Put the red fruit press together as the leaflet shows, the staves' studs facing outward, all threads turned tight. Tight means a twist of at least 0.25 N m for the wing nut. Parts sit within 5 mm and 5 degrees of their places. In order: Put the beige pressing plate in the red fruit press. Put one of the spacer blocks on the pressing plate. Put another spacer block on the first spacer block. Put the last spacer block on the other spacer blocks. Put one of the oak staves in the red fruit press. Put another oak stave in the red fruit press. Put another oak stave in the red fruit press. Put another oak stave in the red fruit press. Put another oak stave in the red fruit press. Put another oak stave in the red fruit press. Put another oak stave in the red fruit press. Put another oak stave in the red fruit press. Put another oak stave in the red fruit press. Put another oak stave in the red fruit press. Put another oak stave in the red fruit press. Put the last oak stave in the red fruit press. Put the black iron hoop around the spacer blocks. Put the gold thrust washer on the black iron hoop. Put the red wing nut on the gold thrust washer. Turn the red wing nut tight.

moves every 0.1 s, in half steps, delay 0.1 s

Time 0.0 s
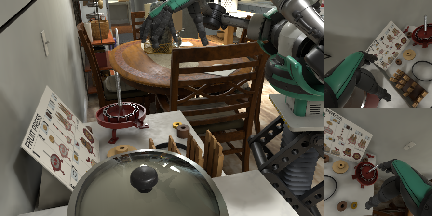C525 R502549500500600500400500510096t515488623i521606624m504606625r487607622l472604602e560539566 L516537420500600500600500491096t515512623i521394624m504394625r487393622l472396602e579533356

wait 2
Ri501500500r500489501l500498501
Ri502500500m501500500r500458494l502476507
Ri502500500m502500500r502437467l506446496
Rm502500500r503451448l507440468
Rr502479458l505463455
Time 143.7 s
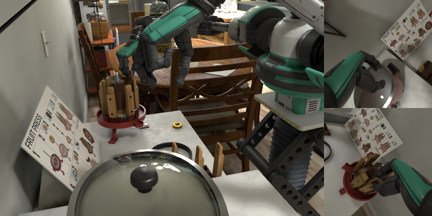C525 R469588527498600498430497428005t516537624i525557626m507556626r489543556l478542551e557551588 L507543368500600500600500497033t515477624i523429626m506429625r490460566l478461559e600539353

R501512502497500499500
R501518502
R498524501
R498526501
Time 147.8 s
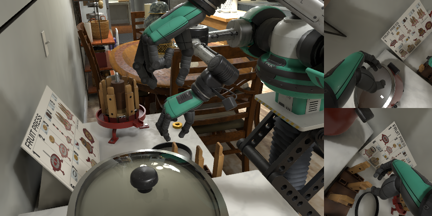C525 R511599417486596523403492477025t515527625i524567626m507567626r490540566l479539560e533550497 L507543368500600500600500497033t515477624i523429626m506429625r490460566l478461559e600540353

hold
hold
R503512501
R505524501
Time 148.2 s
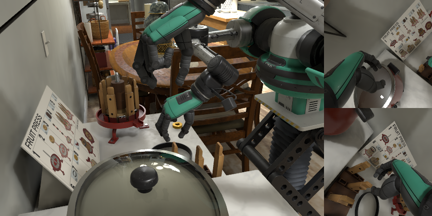C525 R511600417486596523403492477025t515527625i524567626m507567626r490540566l479539560e533550497 L507543368500600500600500497033t515477624i523429626m506429625r490460566l478461559e600540353

R504534502
R501538502
R500534500e501530502
R499524498t500504500i499496500m499496500e502532503
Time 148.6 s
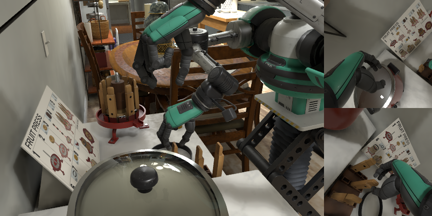C525 R512607417487596524403492477025t515527625i524567626m507567626r490540566l479539560e533553497 L507543368500600500600500497033t515478624i523429626m506429625r490460566l478461559e600540353

R500512500t500506500i499494500m499494500e501518502
R500504500i500493500m500494500
Rt500505500i500493500m500494500
Rt499505500i500493500m500494500
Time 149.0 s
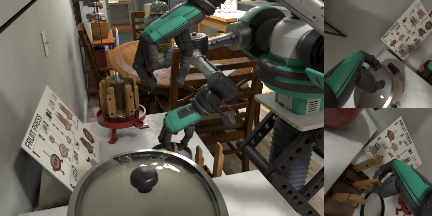C525 R511610417487596523403492477013t516532625i524560626m506561626r490540566l479539560e534558497 L507543368500600500600500497033t515477624i523429626m506429625r490460566l478461559e600540353

Rt499505499i500493499m500494499
Rt500501499i500498499m500493499
Rt501506498i499496498m500497498
Rt502515496i498494498m499495497r500500498l500500498
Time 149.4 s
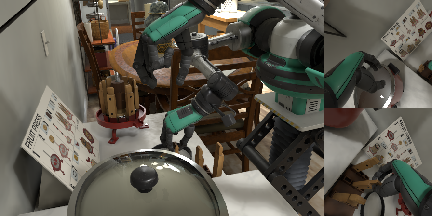C525 R511610417486596523403492477007t515533625i524555626m506555626r490540566l479539560e534558497 L507543368500600500600500497033t515478624i523429626m506429625r490460566l478461559e600540353

Rt502522493i498490497m499493496r500500497l501500497
R501496502t502522492i498489496m499491496
R501480502i498488495m500491495r500500497l501501497
R501458502m500490495r500500497
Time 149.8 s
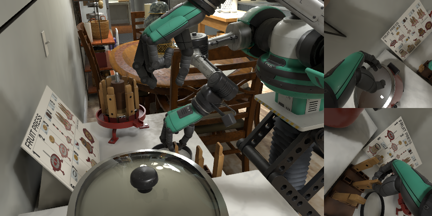C525 R512609417486596523403492477005t515536625i524555626m506556626r490540563l479539557e534558497 L507543368500600500600500497033t515477624i523429626m506429625r490460566l478461559e600540353

R503436505i497489496l500500498
R504422514500496500500r500501497l500500498
R499426545500490500500e479462554
R493438578500482500500r500501497l500501498e469466593
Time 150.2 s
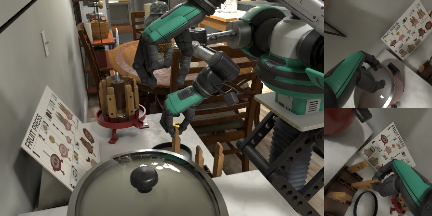C525 R512595419486596523404492474004t515536625i524555626m507555625r490540559l479540554e532553499 L507543368500600500600500497033t515478624i523429626m506429625r490460566l478461559e600540353

R487456608500476500500e469480625
R482470624501472497500e479492649
R481478629501472497500r500501499l500501498e495496661
R481488629501470497500e514504661
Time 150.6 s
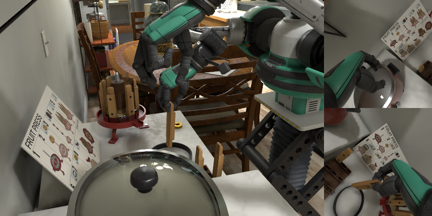C525 R508586443482596519410492457004t515536625i524555626m507555625r490541557l478541552e526548524 L507543368500600500600500497033t515477624i523429626m506429625r490460566l478461559e600539353

R481492629503470498500e532508662
R478492629503470498500r500501499e553506657
R475494628501470497500e575506655
R473496627501468497500e592506645
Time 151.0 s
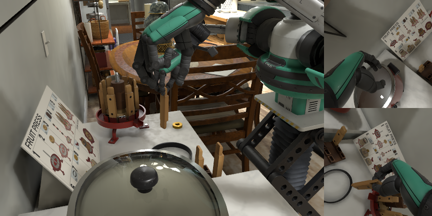C525 R503584473478596515423493436004t515536625i524555626m507555625r490542556l478542551e537549567 L507543368500600500600500497033t515478624i523429626m506429625r490460566l478461559e600540353

R468494628502468499500e602504623
R465494625502466499500
R462494625501466497500
R459498624501466497500
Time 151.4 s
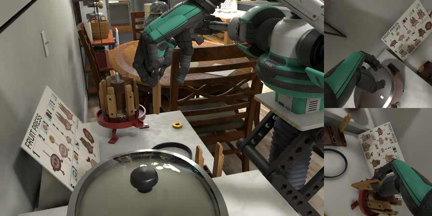C525 R496583500476597510442494419004t515536625i524555626m507555625r490543556l478542551e559550590 L507543368500600500600500497033t515477624i523429626m506429625r490460566l478461559e600539353

R454498622500464500500
R448498621500464500500
R444498619502462499500
R439498613503458501500
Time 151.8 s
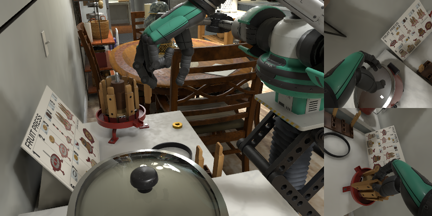C525 R485583526474597504465494406004t515536625i524555626m507555625r490543556l478542551e570550596 L507543368500600500600500497033t515478624i523429626m506429625r490460566l478461559e600539353

R428500598503454501500
R416498577503450501500
R412498536504452500500e400500436
R413498498504456500500e389494414
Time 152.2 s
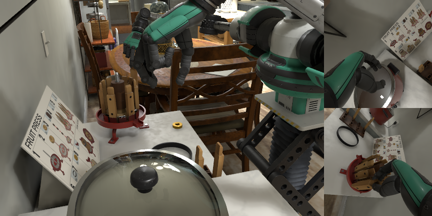C525 R470583543474597497495495400004t515536625i524555626m507555625r490542556l478542551e561551591 L507543368500600500600500497033t515478624i523429626m506429625r490460566l478461559e600539353

R419498473505462501500e396492401
R430500464504468502500e408488394
R457504474503480501500
R481504488503490501500
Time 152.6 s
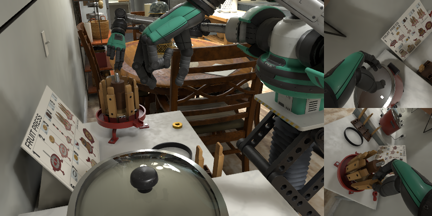C525 R454583537476597491521496402004t515536625i524555626m507555625r490542556l478542551e540549571 L506543368500600500600500497033t515478624i523429626m506429625r490460566l478461559e600540353

R496504498
hold
hold
Rt503521492
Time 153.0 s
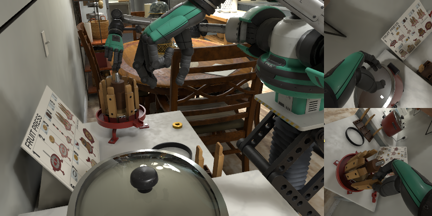C525 R453584537476597491523497403004t515536625i524555626m507555625r490543556l478542551e536549566 L507543368500600500600500497033t515477624i523429626m506429625r490460566l478461559e600540353

R500500496
R503502489500502500500
R509506483500504500500
R509508481
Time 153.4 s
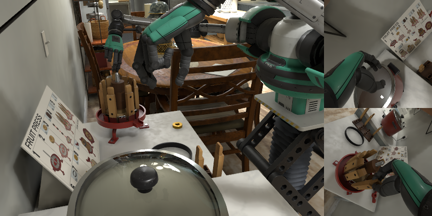C525 R453585535475597491522497403004t516536625i524555626m507555625r490543556l478542551e537549566 L507543368500600500600500497033t515478624i523429626m506429625r490460566l478461559e600540353

R508508482
R505506485
R502506492
R501508497
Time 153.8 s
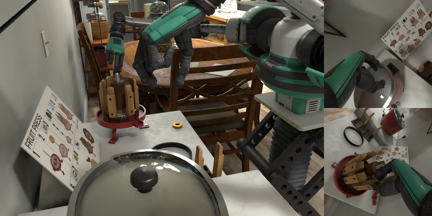C525 R454586532475597492522497402004t516536625i524555626m507555625r490542556l478542551e538551569 L507543368500600500600500497033t515477624i523429626m506429625r490460566l478461559e600540353

R500510500
R500514500
R500518500499500498500
R499522498
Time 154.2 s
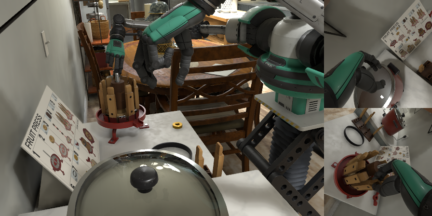C525 R454589532476597492522497402004t516536625i524555626m507555625r490543556l478542551e538552569 L507543368500600500600500497033t515478624i523429626m506429625r490460566l478461559e600540353

R501526497502500499500
R500526496503500501500
R501524497503500501500
R501514497
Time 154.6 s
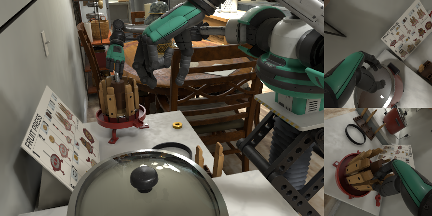C525 R454595531476597493522498402004t516536625i524555626m507555625r490543556l478542551e538554568 L507543368500600500600500497033t515478624i523429626m506429625r490460566l478461559e600540353

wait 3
Rt503516494i498492497m499493497
R500502500t501506498i499497499m499498499
Rt500499500i500501500m500501500
R498496501t500499500m500501500
R498480501t500499500i500502500m501502500
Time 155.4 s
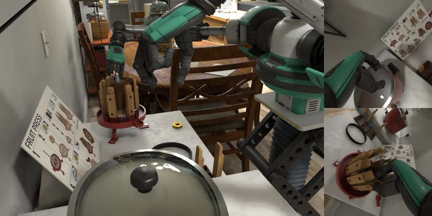C525 R454595531476597493522498402007t515534625i524556626m507556626r490543556l478542551e538554568 L507543368500600500600500497033t515478624i523429626m506429625r490460566l478461559e600540353

R502462499t500498500i500502500m500502500
R513450495500496500500t500495500i500507500m500506500r500499502l500499501e504478507
R529446490502490499500t500493500i500510500m499509500r500497503e504476511
R559458477502478496500t500496500r500498506l500499504e520486526
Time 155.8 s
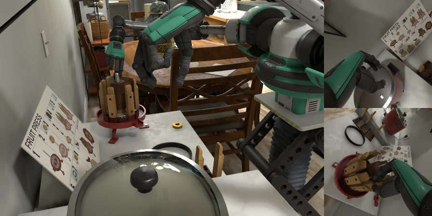C525 R455589530476597493523498403013t515531625i524559626m507560626r490542556l478541551e538552569 L507543368500600500600500497033t515478624i523429626m506429625r490460566l478461559e600540353

R588472464503464494500i499504500m499503500e526494533
R606488452505456492500r500500503l501499506
R608498439505454492500r500500502l501500503
R603506426504456491500r500500502l500500503
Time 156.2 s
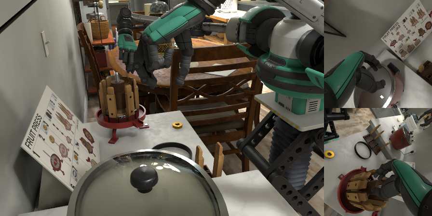C525 R472582523481598491545500410024t515527625i523567626m506566626r490540562l478540556e543550575 L507543368500600500600500497033t515478624i523429626m506429625r490460566l478461559e600540353

R594508412504456491500r500500502l500500502
R584512402503456494500r500500502e482500478
R578514396504458495500r500500502
R572514393504460495500l501499501
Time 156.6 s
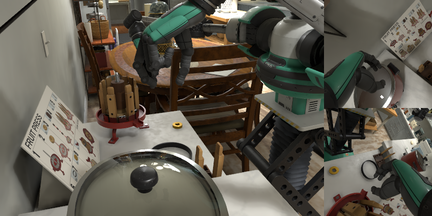C525 R493584505488599489571501430024t515527625i523567626m506566626r490540565l478540559e542551574 L507543368500600500600500497033t515478624i523429626m506429625r490460566l478461559e600540353

R569516388504462495500
R566518387505464497500
R564518388505464497500e459502415
R562516389505464497500e463498406
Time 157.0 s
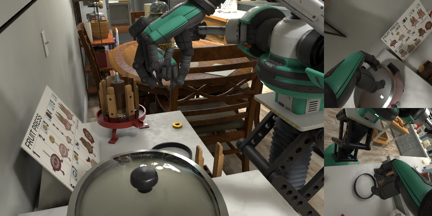C525 R508588482494599491588501452024t515527625i523567626m506566626r490540566l479539560e534553561 L507543368500600500600500497033t515477624i523429626m506429625r490460566l478461559e600540353

R561514387504464500500e468502394
R561518387504464500500e475502387
R559518387504464500500e486498381
R559518387503466501500e496500375
